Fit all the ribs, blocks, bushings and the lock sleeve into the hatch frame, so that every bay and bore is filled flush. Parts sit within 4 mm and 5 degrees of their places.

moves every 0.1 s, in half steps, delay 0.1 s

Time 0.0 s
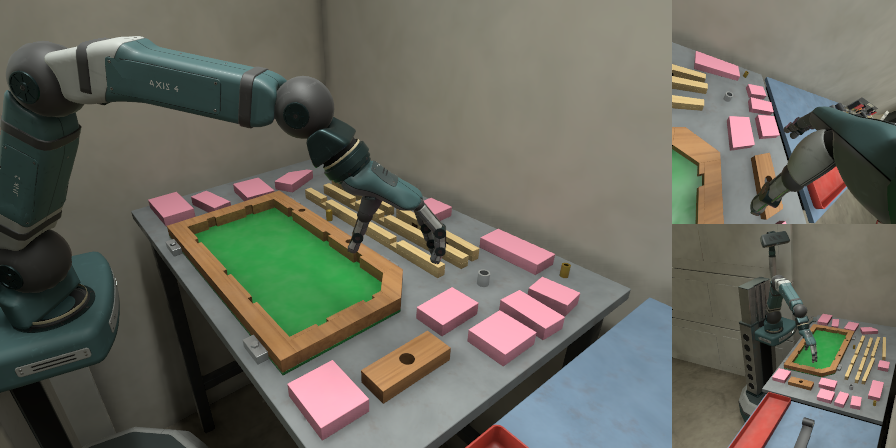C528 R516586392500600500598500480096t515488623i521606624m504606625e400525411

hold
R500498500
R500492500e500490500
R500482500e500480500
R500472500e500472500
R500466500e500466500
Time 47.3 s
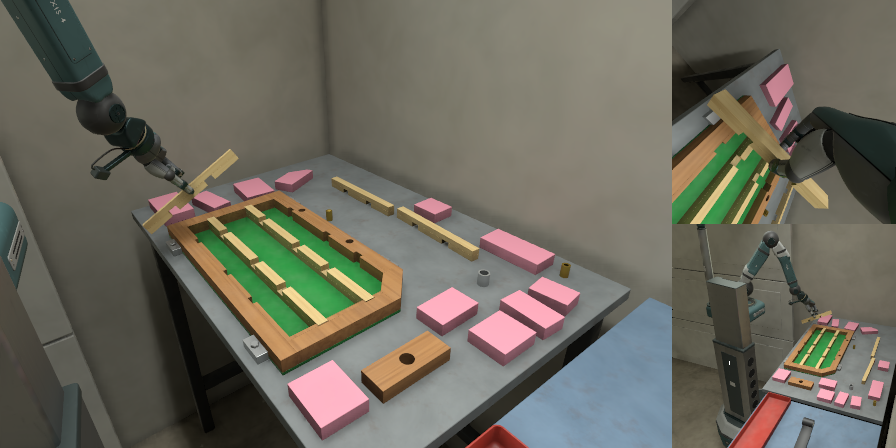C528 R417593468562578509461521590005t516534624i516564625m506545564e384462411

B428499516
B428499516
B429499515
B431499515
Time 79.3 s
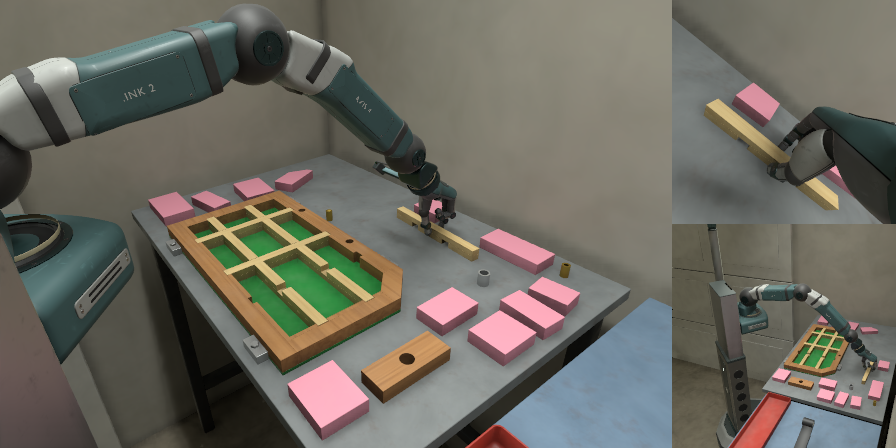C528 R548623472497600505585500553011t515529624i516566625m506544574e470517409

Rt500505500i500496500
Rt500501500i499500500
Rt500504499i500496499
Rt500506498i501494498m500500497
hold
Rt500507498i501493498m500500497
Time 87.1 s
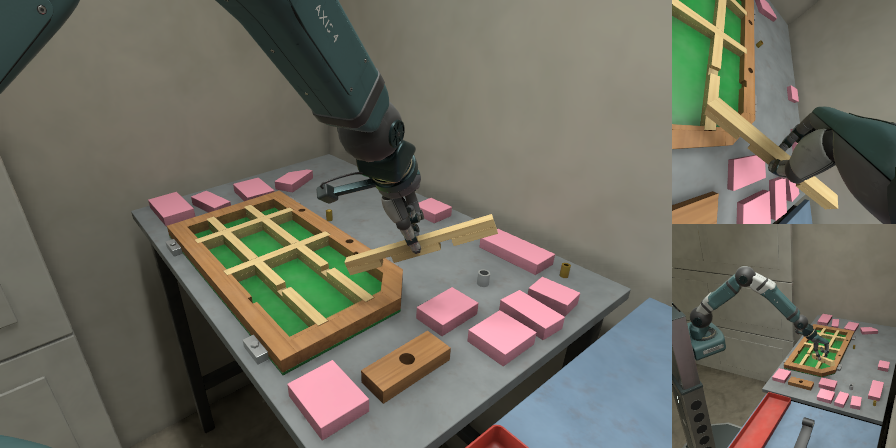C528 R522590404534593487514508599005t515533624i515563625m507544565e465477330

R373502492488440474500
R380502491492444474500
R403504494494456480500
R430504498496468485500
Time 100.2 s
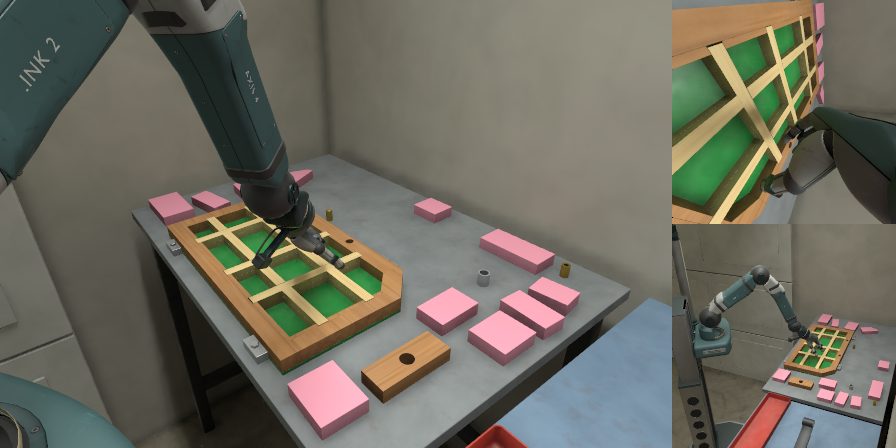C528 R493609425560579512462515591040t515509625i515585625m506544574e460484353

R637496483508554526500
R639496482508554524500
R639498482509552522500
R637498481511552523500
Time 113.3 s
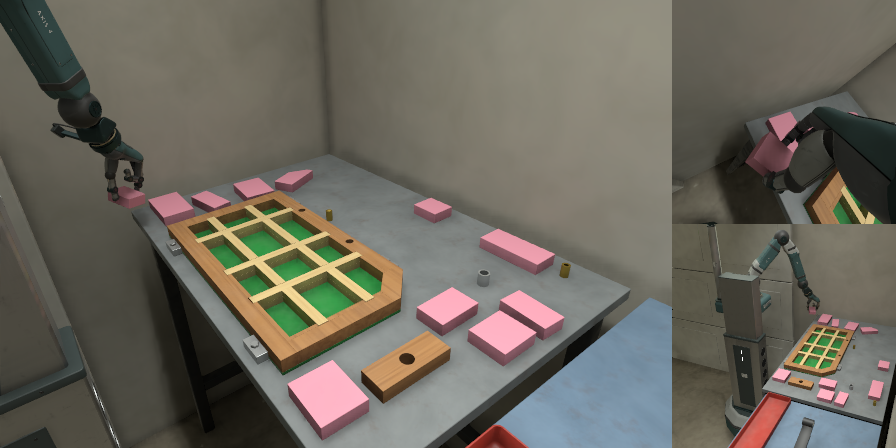C528 R373605497482598491546516588029t514515625i515575625m506544567e361468443

R619500446500534500500
R621500447500534500500
R622500445500532500500
R617502445500532500500
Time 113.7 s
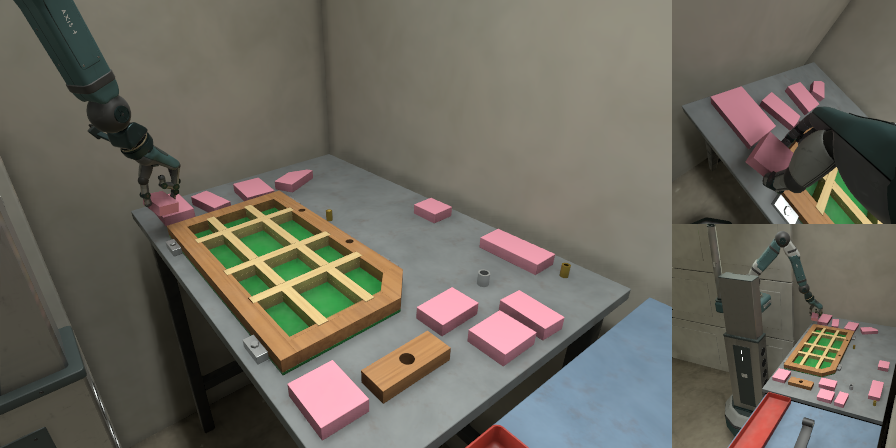C528 R397605487480598496566517573029t514515625i515575625m506544567e373468437

R609506448500528500500
R586516459499522497500
R560524471501514498500
R534518485501508498500
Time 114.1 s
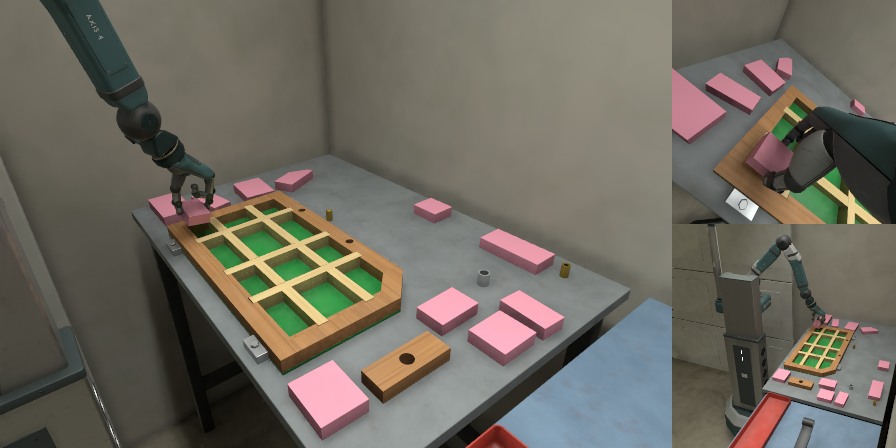C528 R417608478480598500579517559029t514515625i515575625m506544567e384470432

R515510492
hold
hold
hold
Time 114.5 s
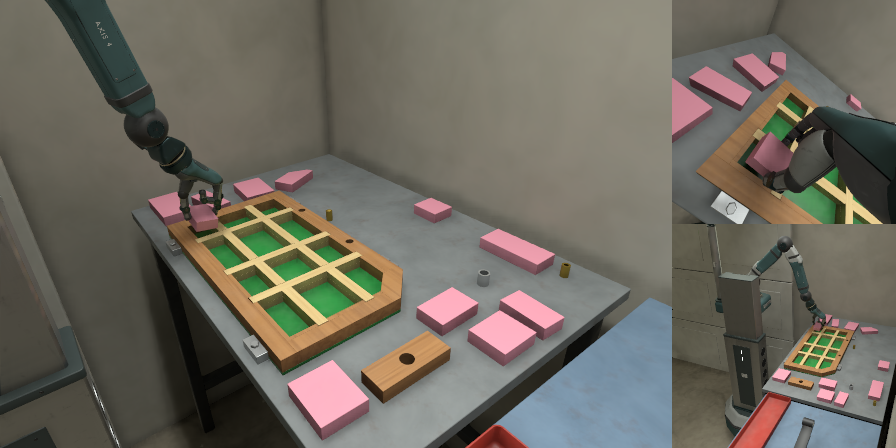C528 R420610476480598500580516558029t514515625i515575625m506544567e387472433

hold
R500508500499500502500
R500516500
R498518504
R497514505
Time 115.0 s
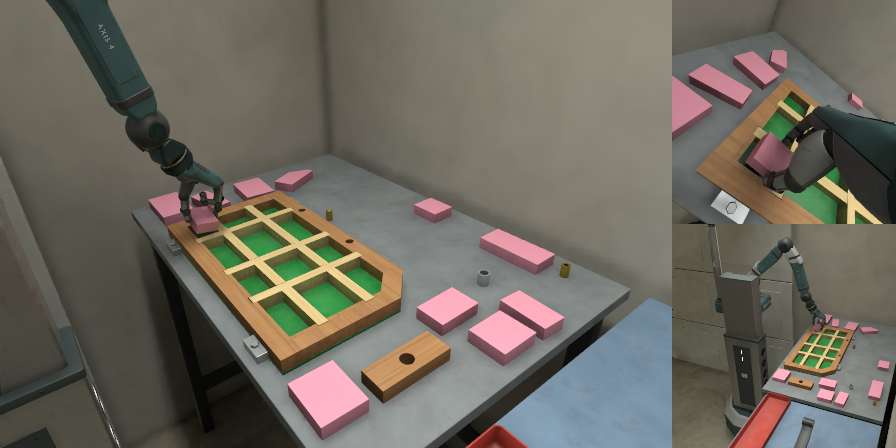C528 R420611476480598500580517557029t514515625i515575625m506544567e388473434

R496510505
R496508505499500502500
R496508503
R496506503
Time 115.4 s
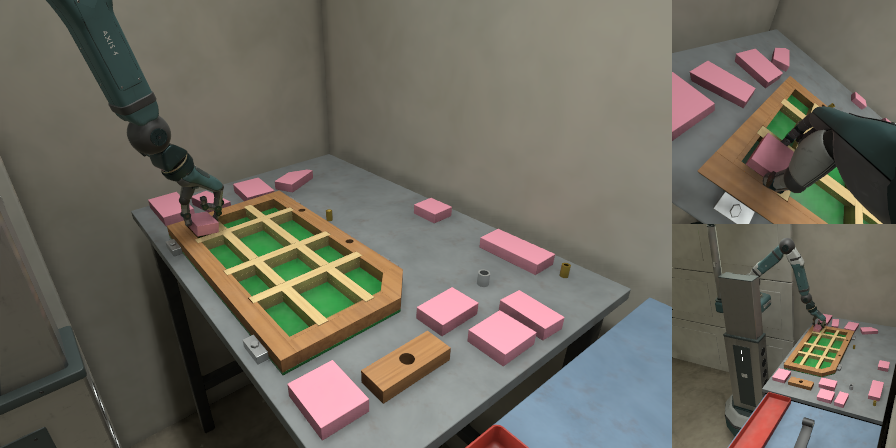C528 R419614477479598500580517557029t514515625i515575625m506544567e389475436

R496504505
R495504506502500501500
R495504506
R497504507
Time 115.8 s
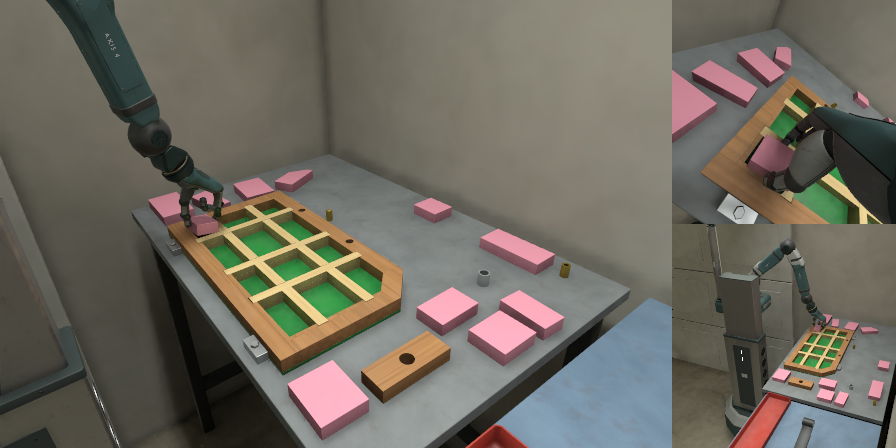C528 R418615478479598500580518557029t514515625i515575625m506544567e389476436

R504504506
R509502504501500498500
R506502501505500494500
R500504496511500490500
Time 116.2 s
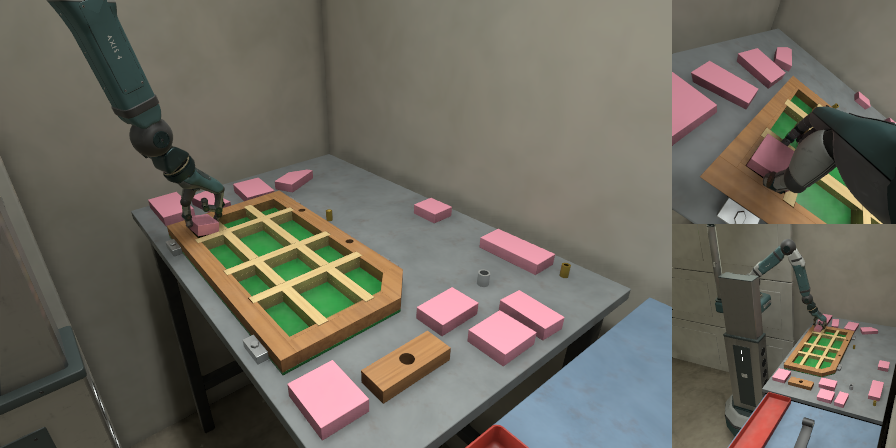C528 R419616479479598500580517558029t514515625i515574625m506544567e389477437

R498504495511500490500
R497504496511500492500
R495506496508500493500
R495508496508500493500
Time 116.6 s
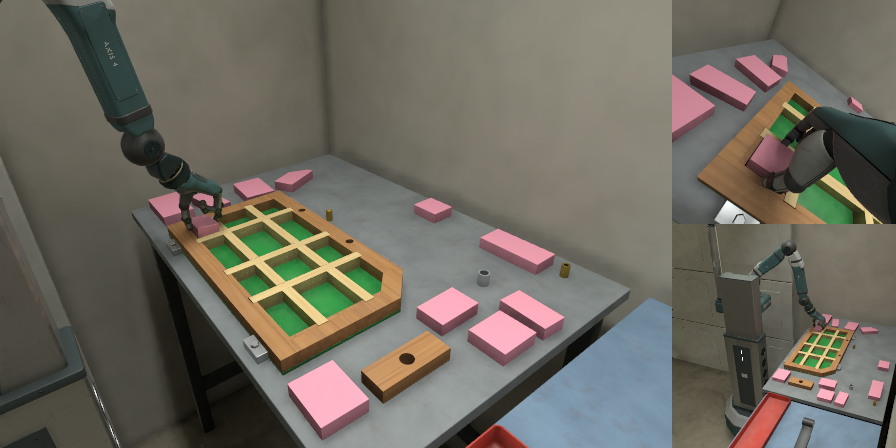C528 R419616478486599508581507558030t514514625i515574625m506544567e390478438

R497504496
hold
hold
Rt500505499i501497500
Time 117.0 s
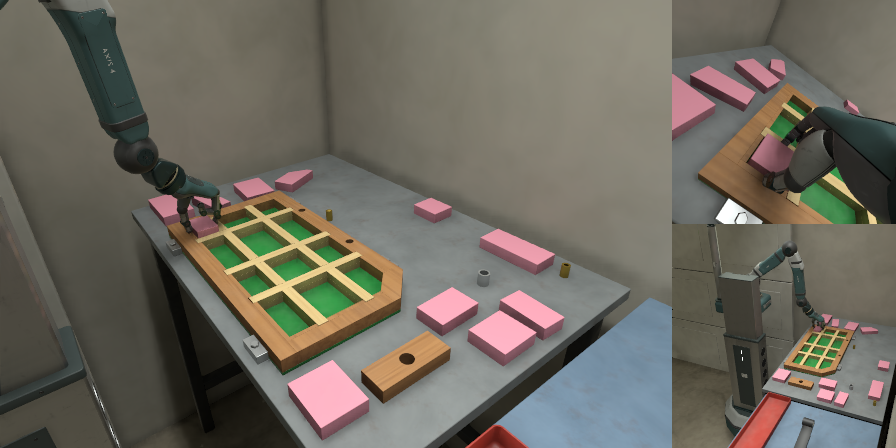C528 R418617478489599511581502559030t514515625i515574625m506544567e391479438

Rt500502500i500499500
Rt500499500i500501500
Rt500496500i500503500
Rt500496500i500504500
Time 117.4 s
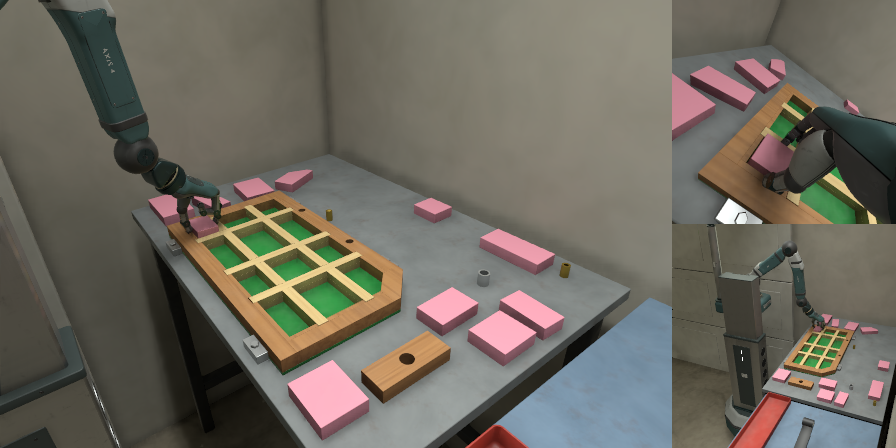C528 R418617478489599511581502559031t514513625i515575625m506544567e391479438

hold
Rt500499500i500503500
hold
hold
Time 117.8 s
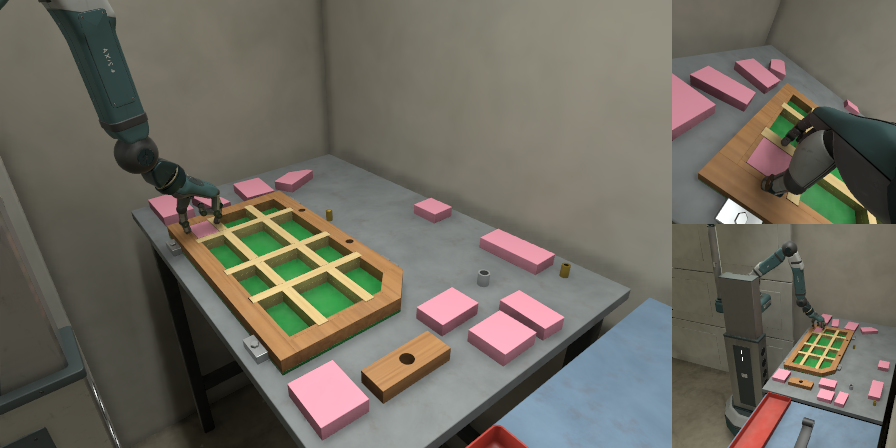C528 R418617478489599511581503559036t514511625i515579625m506544567e391479438

hold
R500498500
hold
Rt501501500i500502500m500500502
Rm500499505
Rt501502500i500501500m500500505
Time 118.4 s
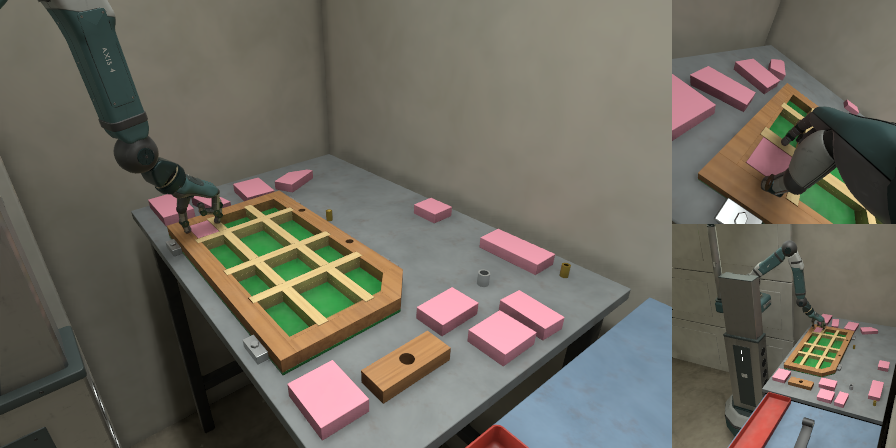C528 R418617478489599511581503559036t514511625i515580625m506544567e391479438

R497498501t500495500i500507500m500500505
R493486505502500501500t500483500i500518500
R485474517504500502500
R464474543511500505500m500500501
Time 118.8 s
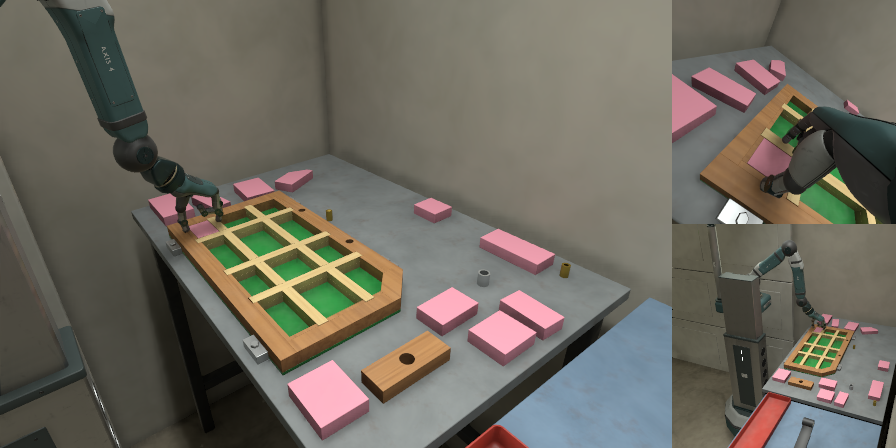C528 R418616478489599512581502559045t514506625i515589626m506544573e390478438

R441482567516500508500
R424492585522500510500
R416498597524500514500
R412502600525500517500
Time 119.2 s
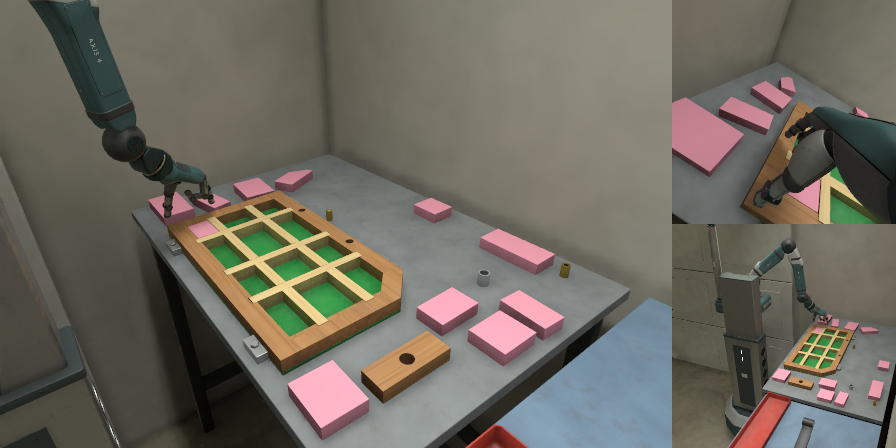C528 R407612492483596523581500559062t515494625i515599625m506544574e382477442

R418504594523500517500
R434512573517502515500
R454522549513500511500
R476518526
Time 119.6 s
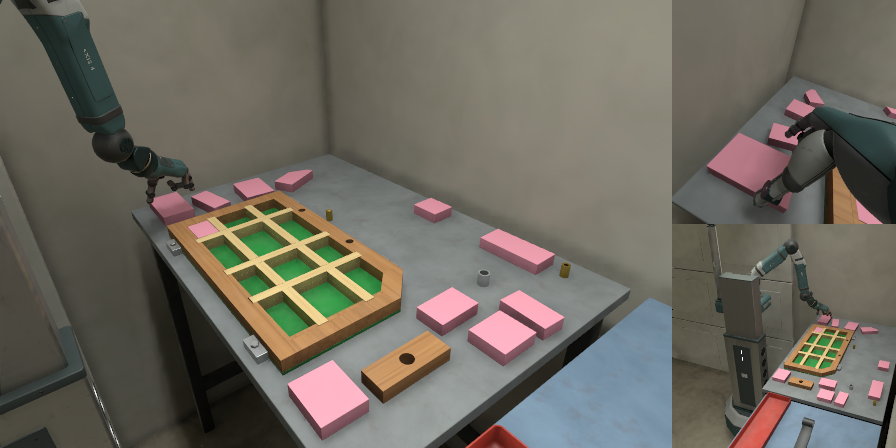C528 R390613512473589537581500558062t515494625i515599625m506544574e374482452

R490508511504500502500
hold
hold
hold
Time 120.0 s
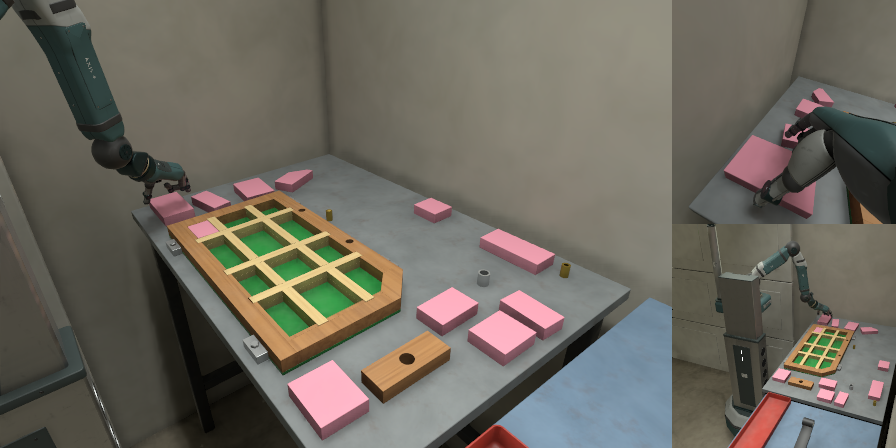C528 R387615515471587540581500558062t515494625i515599625m506544574e373485455

R500504500
R498512499
R498522499
R499530502
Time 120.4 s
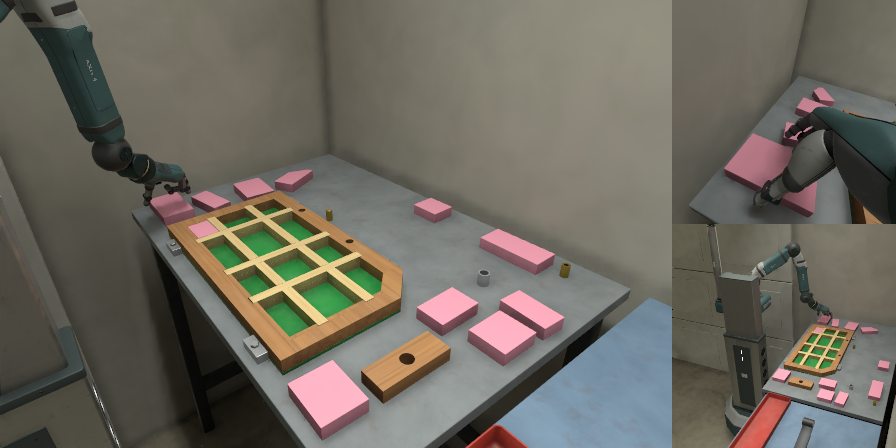C528 R387617515471587540581500558062t515494625i515599625m506544574e373486456

R499528502
R500522500
R501512498
hold
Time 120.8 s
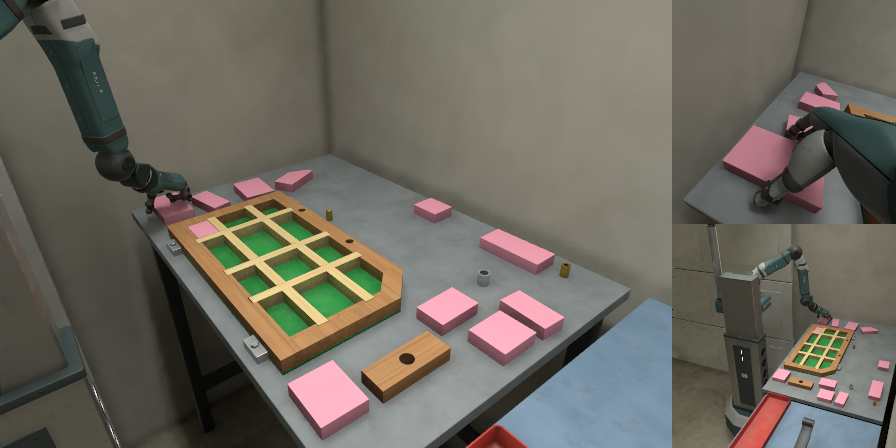C528 R387622515471587540581500558062t515494625i515599625m506544574e374492459

R500500500
Rt500504500i500495500
hold
Rt500504500i500495500
Rt500503500i500495500
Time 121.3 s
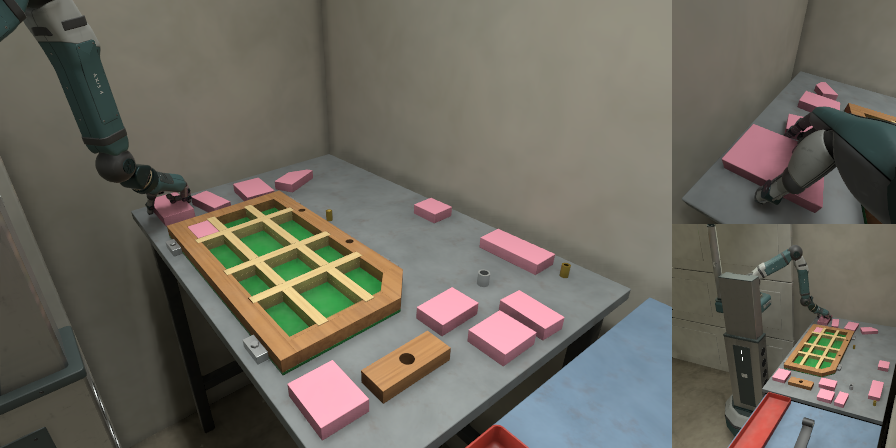C528 R387623515471587540581500558056t515498625i515594625m506544574e374492459

Rt500503500i500495500
Rt500503500i500495500
Rt500501500i500499500
Rt500503500i500497500m500500499
Rt500504501i500495501m500500497
Rt500505500i500494500
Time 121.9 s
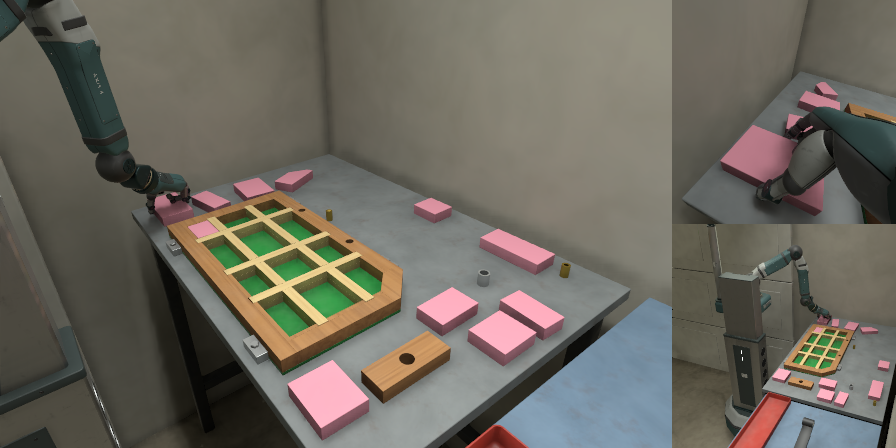C528 R387623515471587540581500558051t515501625i515589625m506544574e374492459

Rm500500497
Rt500505500m500500497
Rm500500497
R500498500m500500497
R500490500
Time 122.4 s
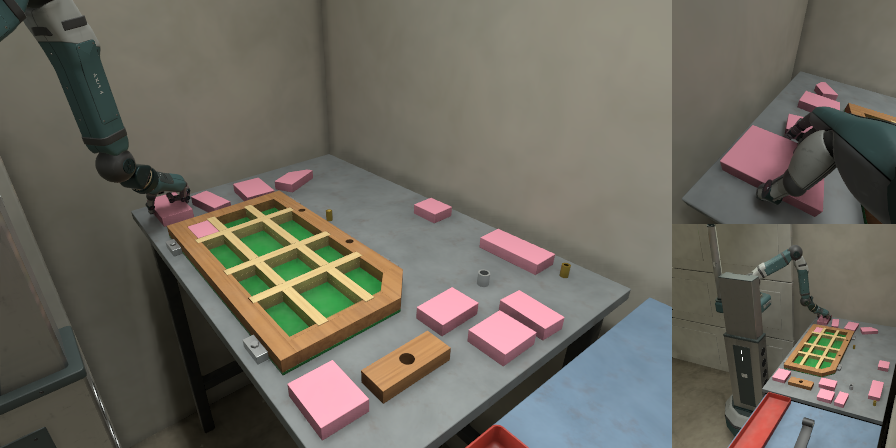C528 R387623515471587540581500558050t515501624i515588625m506544569e374492459

R500478500
R501454498
R506432496
R521422484495502497500
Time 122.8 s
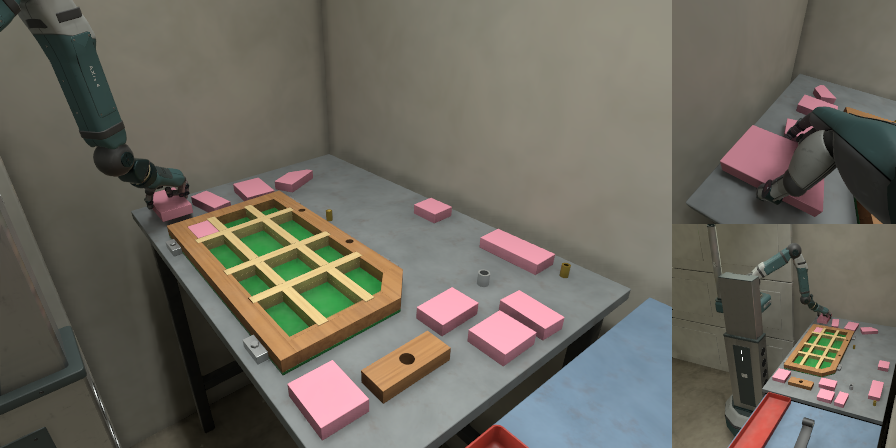C528 R387617515471587540581500558050t515501624i515588625m506544567e373487457

R540424472492502494500
R563442457487500489500
R583466442482500487500
R595484435480502486500
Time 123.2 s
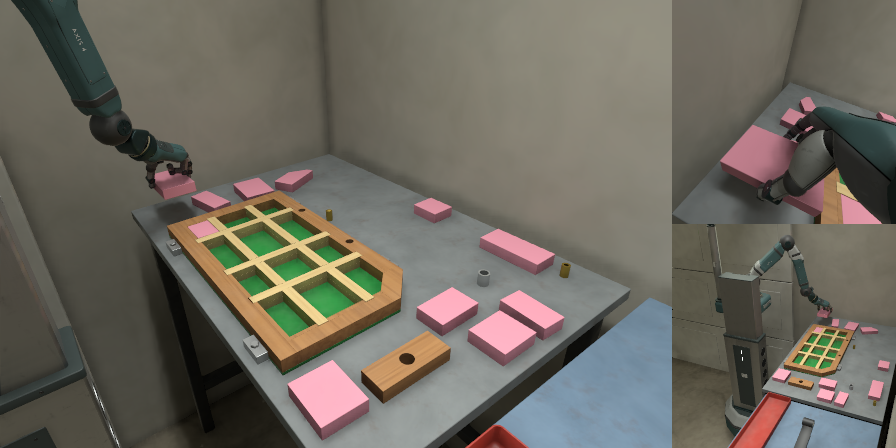C528 R395602509476590536582499557050t515501624i515588625m506544567e373473444

R599496432477502487500
R602500431477500489500
R603500432477500489500
R604500430477500491500
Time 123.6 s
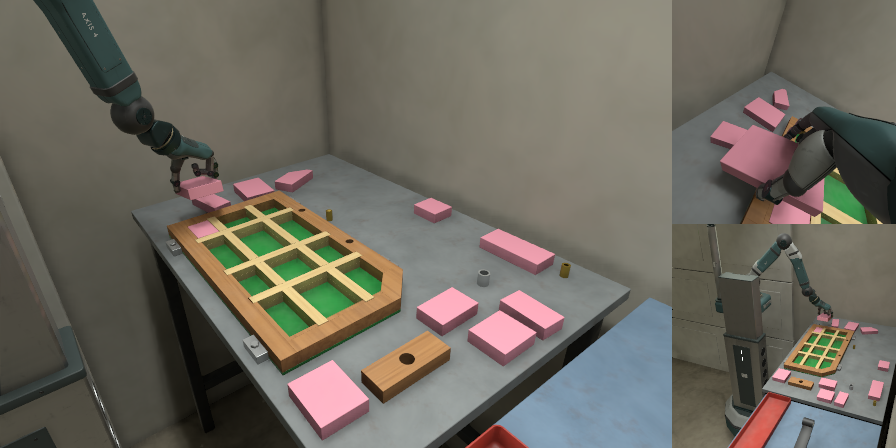C528 R416600494485597520582501557050t515501624i515588625m506544567e381470435

R602500429477500493500
R599500432478498494500
R593502436480496495500
R572512450486498498500
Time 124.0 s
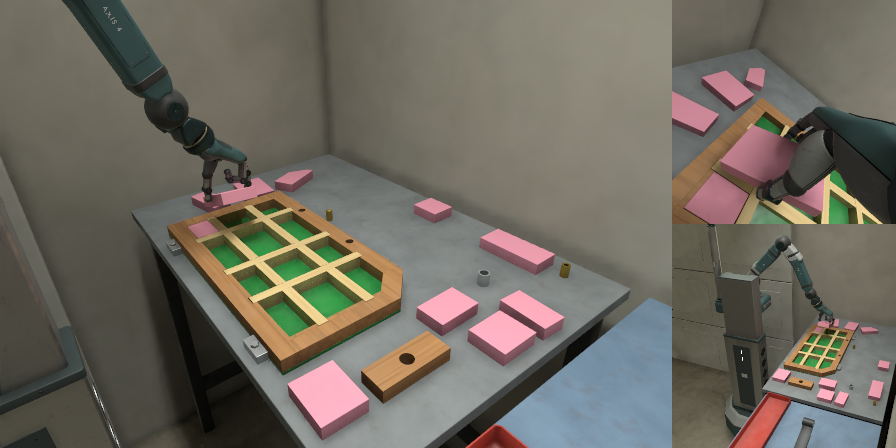C528 R438600479490599504582506557050t515501624i515588625m506544567e389470428

R548520465490498497500
R527516482
R511508492498500499500
hold
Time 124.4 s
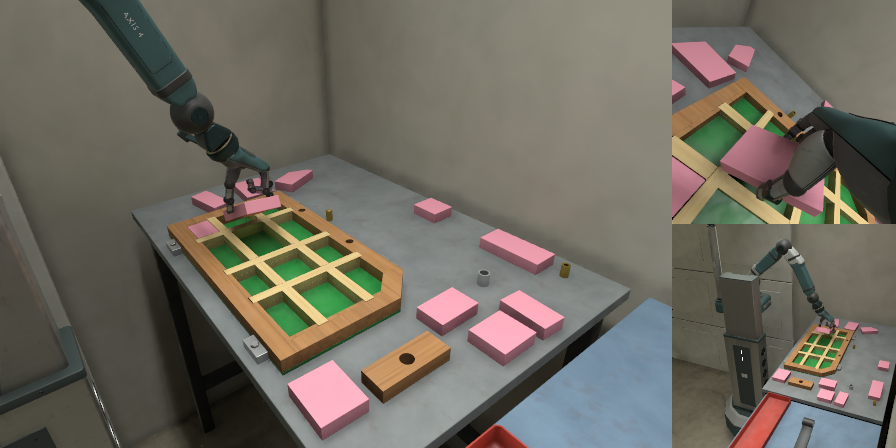C528 R449603472491600496581510558050t515501624i515588625m506544567e395473426

hold
hold
R500508500
R501518498
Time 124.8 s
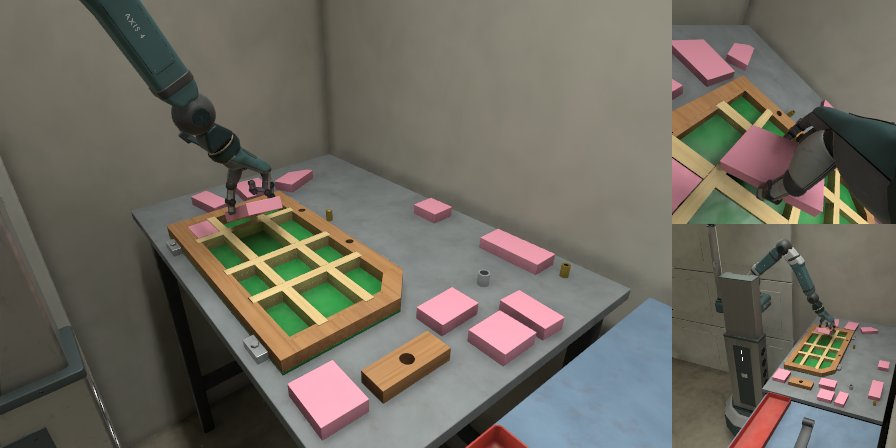C528 R449604471491600496581510558050t515501624i515588625m506544567e395474426

R503522495
R504520491498500499500
R505518489
R506518487498500499500
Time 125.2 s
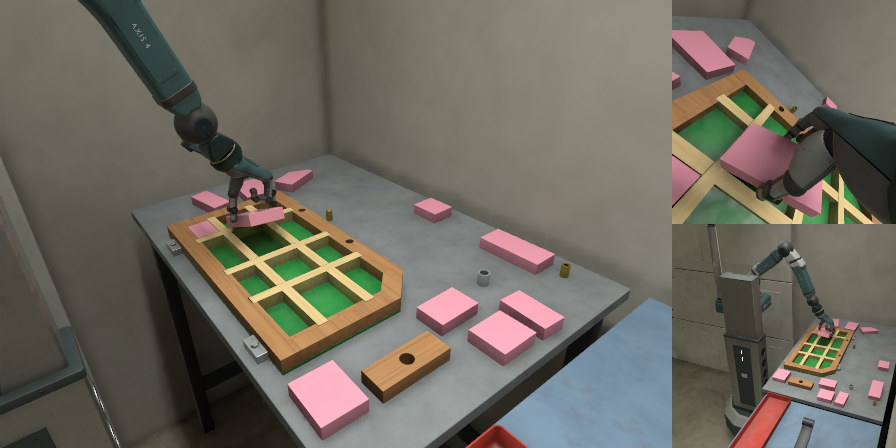C528 R450608470491599495581510558050t515501624i515588625m506544567e398476427

R509518486
R509520486498500499500
R506520487
R504516491498500499500
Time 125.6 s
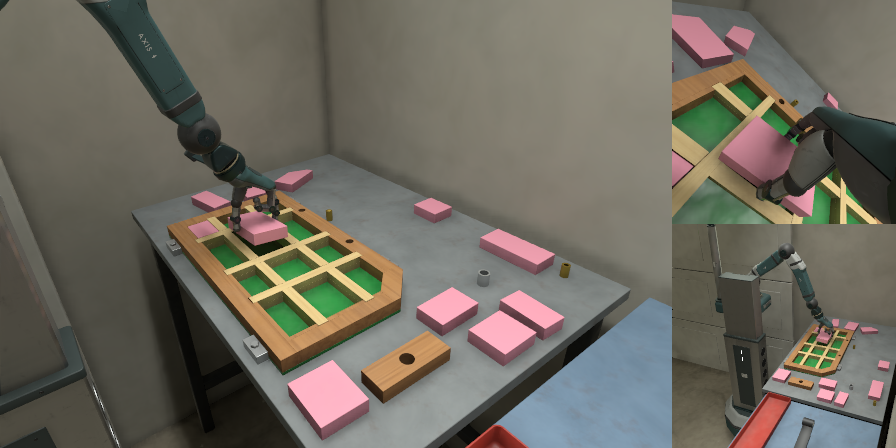C528 R451613467492599494581510557050t515501624i515588625m506544567e401479427

R503510495
R502506496
R503504495
R505502494
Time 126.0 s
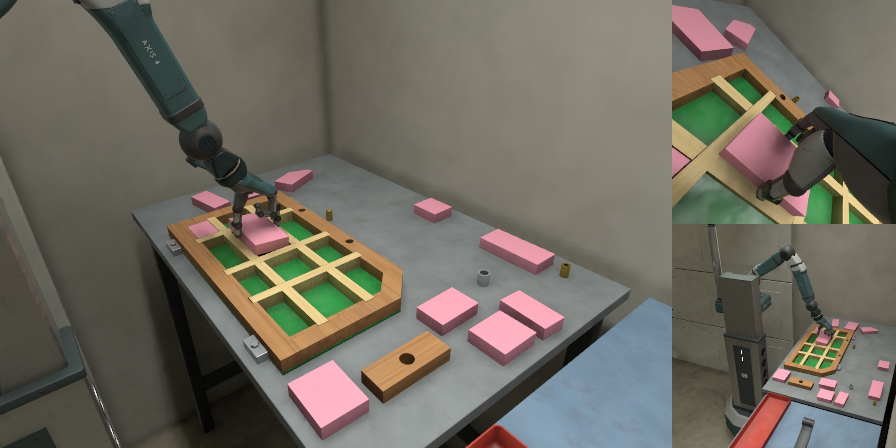C528 R452615466492599493581510557050t515501624i515588625m506544567e402481428

R505502494
R504504495
R506504501
R508502506501498498500
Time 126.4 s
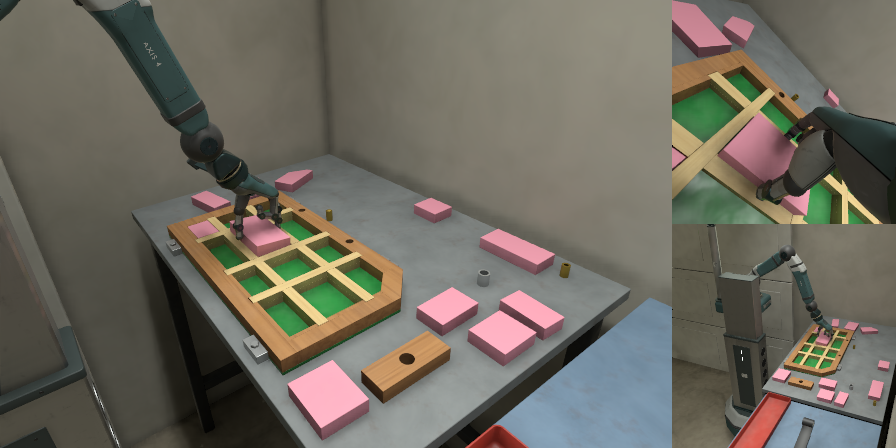C528 R453616465492599493581510557050t515500624i515588625m506544567e403481427

R505504504503498495500
R497506501506500492500
R496506500506502492500
R496506498505500494500
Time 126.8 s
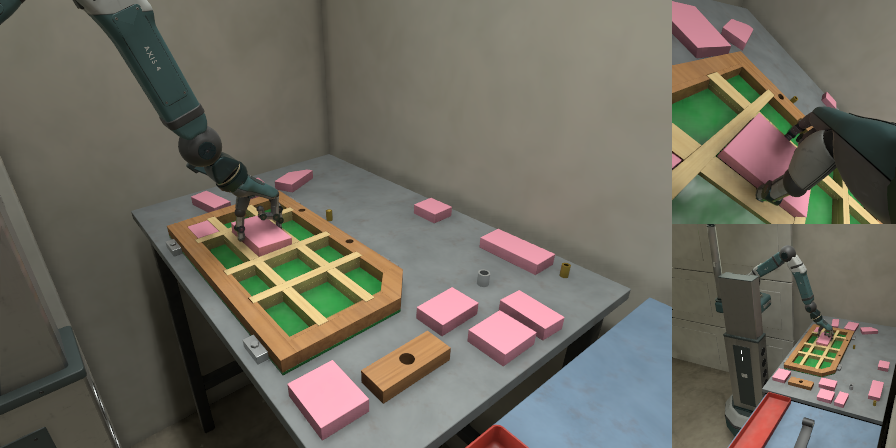C528 R453616466497600496581505558051t515499624i515587625m506544567e403482428

R496504498503500495500
R496504498503500495500
hold
hold
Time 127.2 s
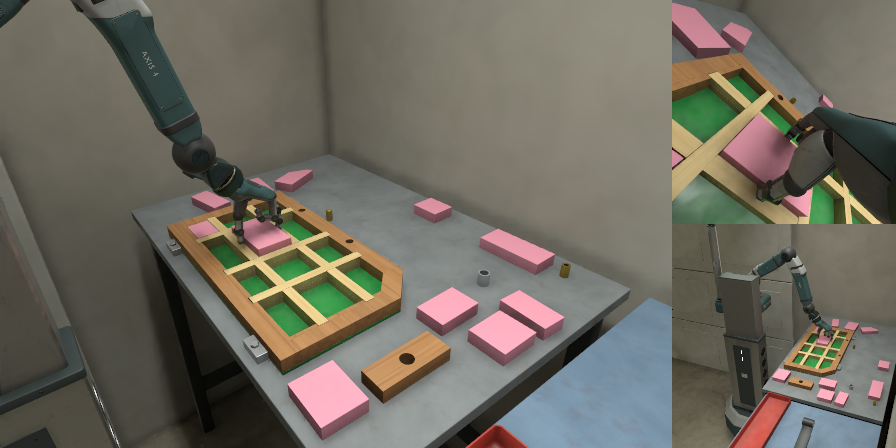C528 R453617465501600498582501558051t515500624i515588625m506544567e404483428

R498500499
hold
Rt500505501i500497501m500500499
Rt500501500i500499500
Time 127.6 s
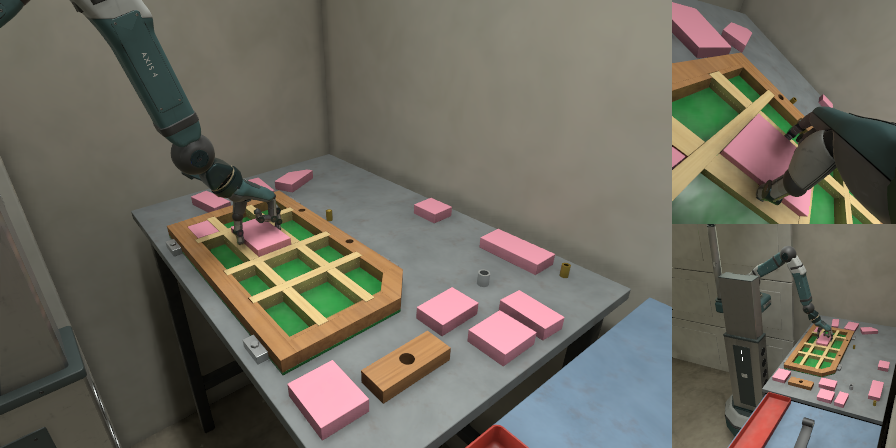C528 R453617465501600498582501558051t515500624i515588625m506544567e404483428

Rt500498500i500501500m500500501
Rt500496500i500503500m500500501
Rt500495500i500504500
Rt500497500i500505500
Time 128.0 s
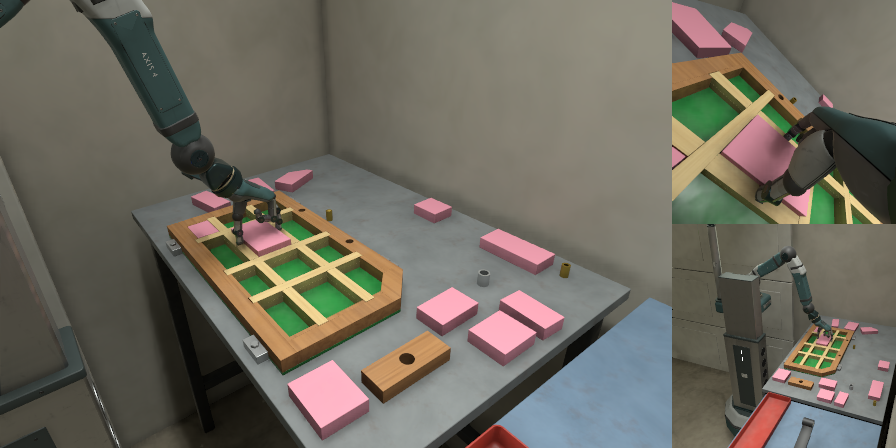C528 R453617465501600498582501558055t515497624i515591625m506544567e404483428

Rt500502500i500504500m500500503
R500498500m500500505
Rm500500505
R500498500m500500504
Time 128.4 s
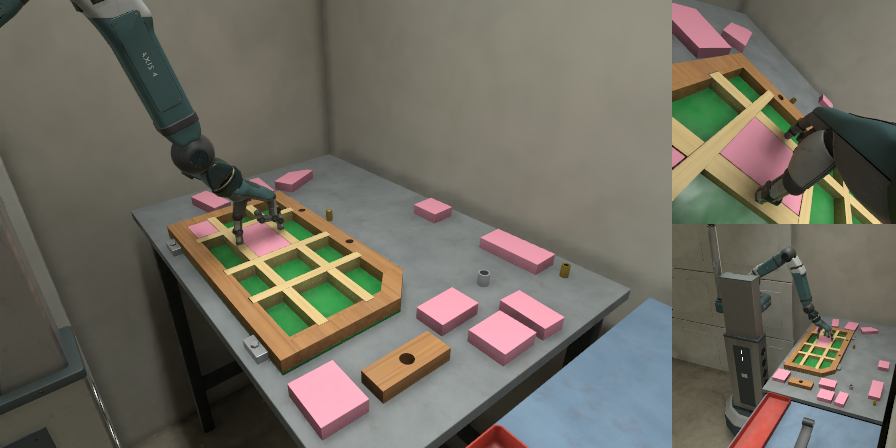C528 R453617465501600498582501558056t515498624i515596625m506544571e404483428

hold
hold
hold
R498488508502500501500t501496500i501503500
R495476520
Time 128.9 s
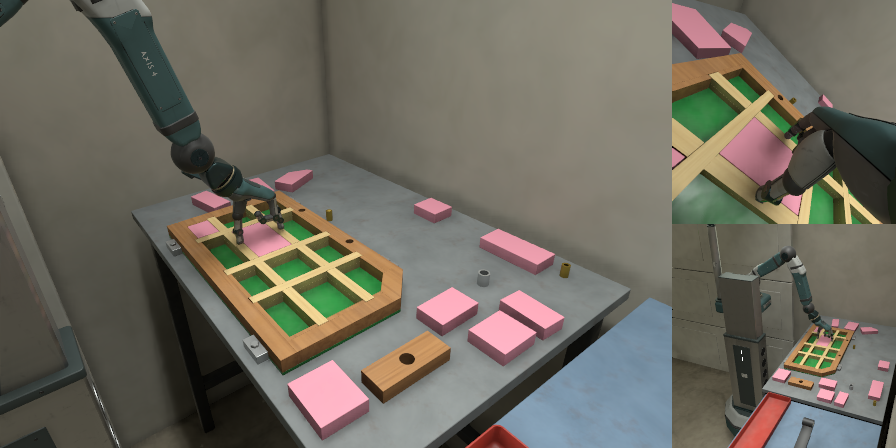C528 R453617466501600498582501558056t515498624i515596625m506544574e404483428

R488470548507500503500
R484472576511502505500
R478484602514500507500
R474494619516502508500
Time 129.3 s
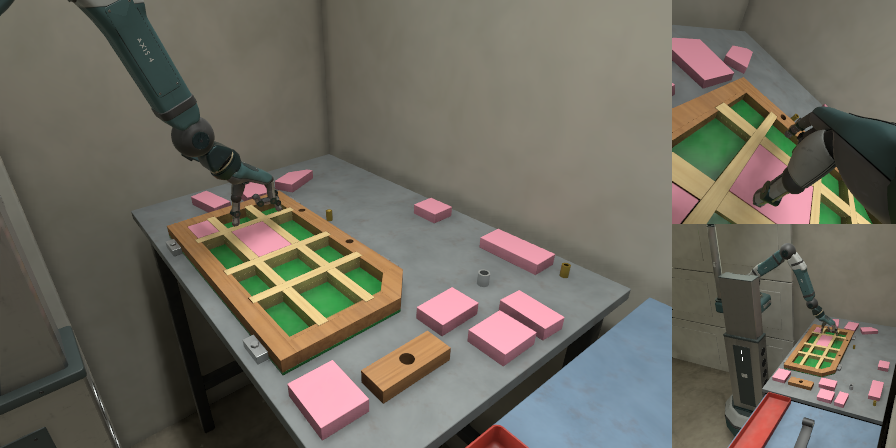C528 R450611478498600504582499557062t515495624i515599625m506544574e399480430

R472500624517502510500
R469500625517504510500
R469500625517504510500
R469500625517504510500
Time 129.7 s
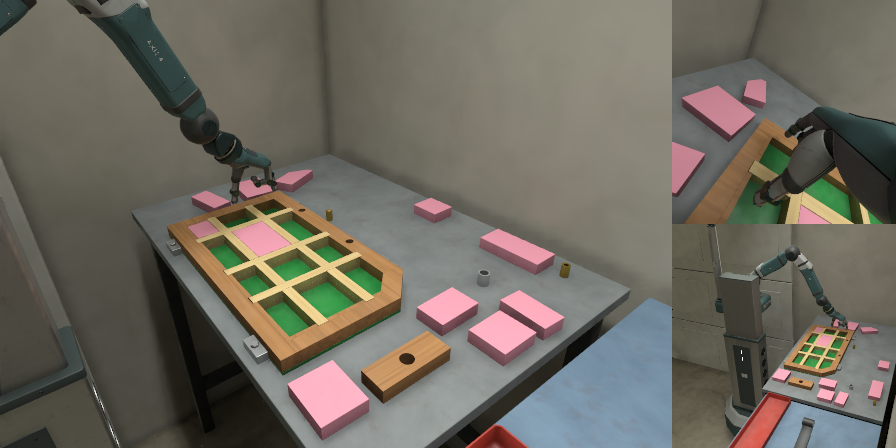C528 R444611505490598517583499556062t515494624i515599625m506544574e395485441

R471502621516506512500
R473506613515506511500
R478516587512504508500
R486524558508504506500
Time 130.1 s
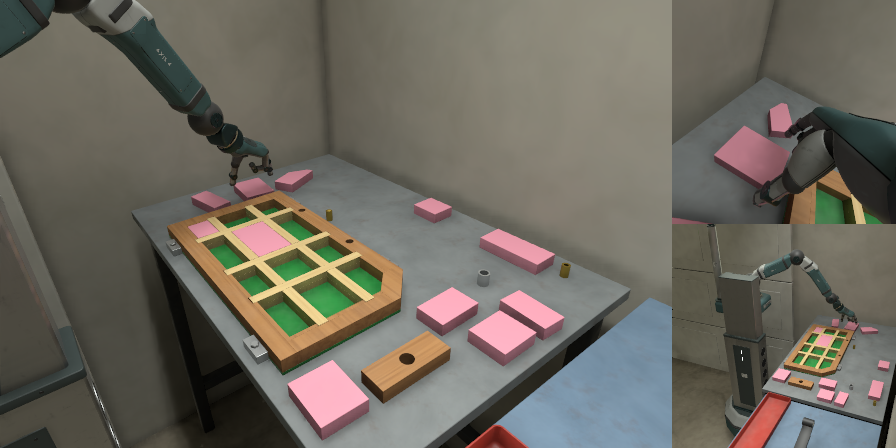C528 R438612531483595527585500552062t515494624i515599625m506544574e392494451

R493520528
R497510510
R499502502503500499500
hold
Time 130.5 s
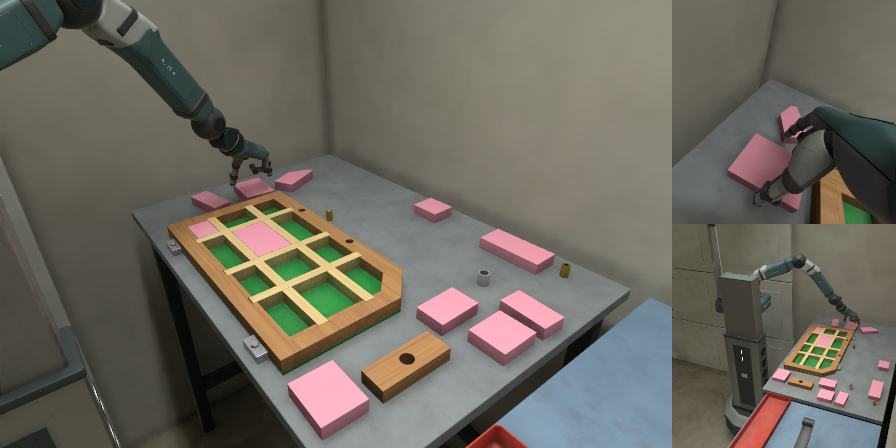C528 R437615537481594530586501551062t515494624i515599625m506544574e391500455

hold
R500504500
R500510500
R500522500
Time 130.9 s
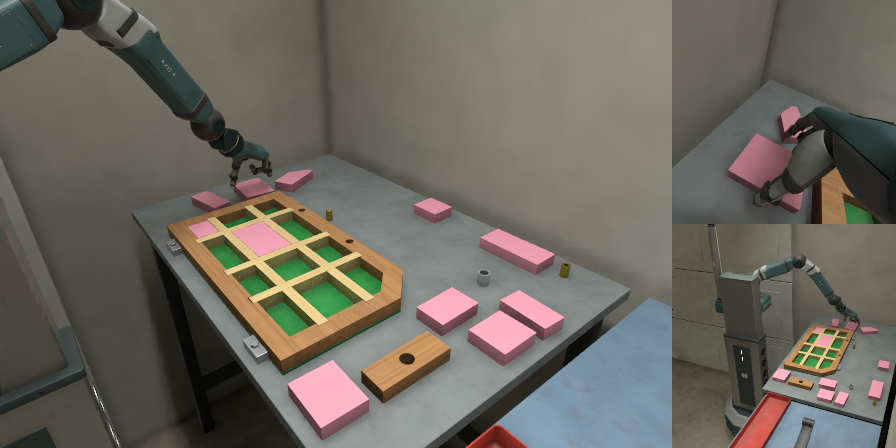C528 R437616537482593531586500551062t515494624i515599625m506544574e391501455

R500530500
R500528500
R500522500
R500512500
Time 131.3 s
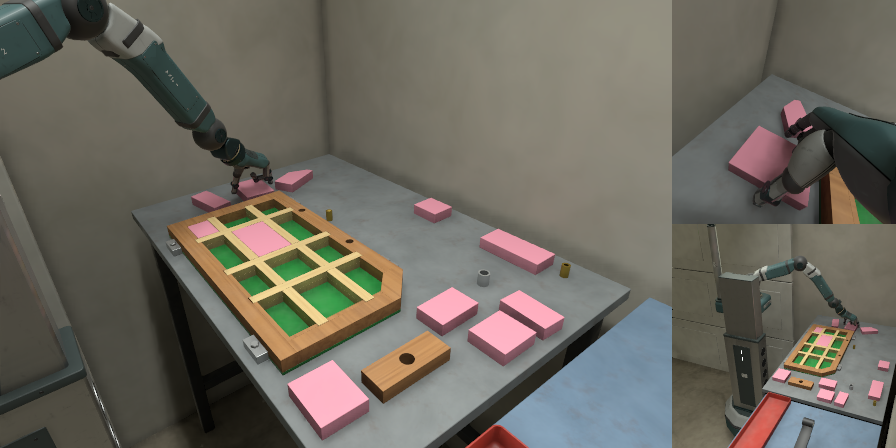C528 R437621537482593531586500551062t515494624i515599625m506544574e392505457

hold
hold
Rt500505500i500495500
hold
Rt500505500i500495500
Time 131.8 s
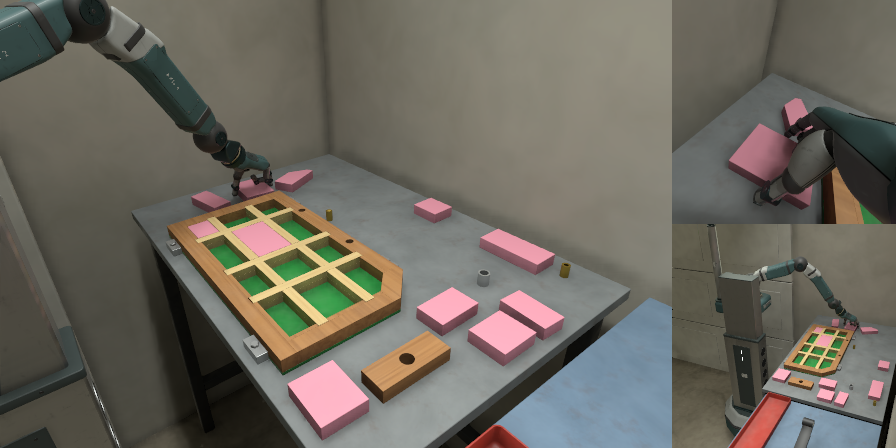C528 R437622537482593531586500551057t516497625i516596625m506544574e392506457

Rt500504500i500495500
Rt499505500i499495500
Rt499505500i499495500
Rt500501500i500498500
Rt501505501i501494501m500500498
Rm500500497
Rt500506500m500500497
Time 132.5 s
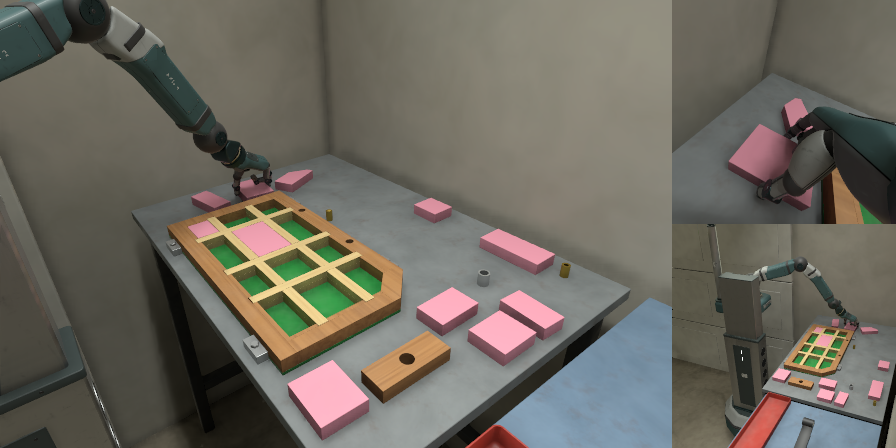C528 R437622537482593531586500551050t515502624i515590625m506544574e392506457

Rm500500497
Rm500500497
Ri500494500m500500497
R500498500
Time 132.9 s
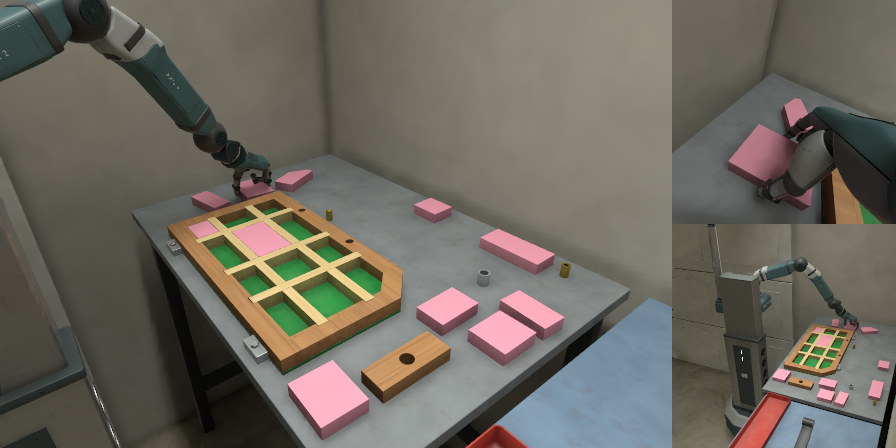C528 R437622537482593531586500551050t515502624i516590626m506544569e392506457

R500490500m500500498
R498478499
R497454496
R494432495498498499500
